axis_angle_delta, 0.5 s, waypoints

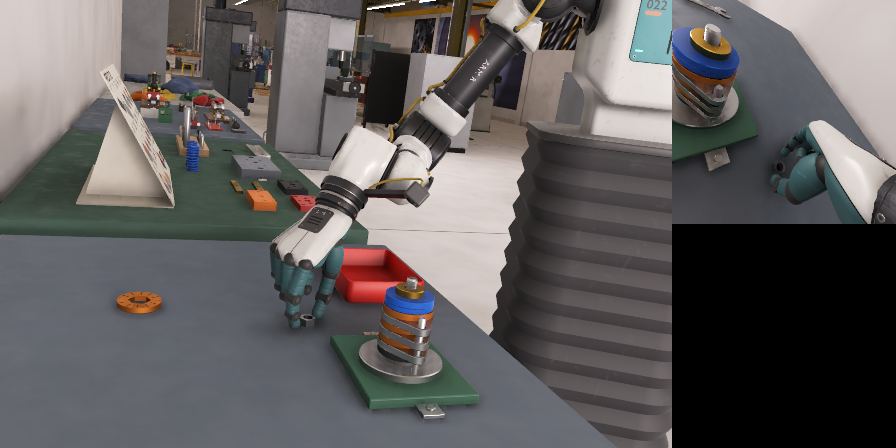R 427 -445 16, -1 -1 -100, 90 -43 0, 17, tips 15 25 124, 15 71 125, 6 44 70, -10 40 61, -22 39 56. Base. Camera 1173 -292 333, -95 -17 -25, -20 97 11

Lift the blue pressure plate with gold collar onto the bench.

position: 0.1 0.0 3.2; gripper: 0.5; thumb: 0.2 1.1 -0.2; index: 0.2 -1.1 -0.2; middle: 0.0 0.0 0.2; ring: 0.0 0.1 0.3; little: 0.1 0.0 0.1
base: 0.0 0.0 0.0
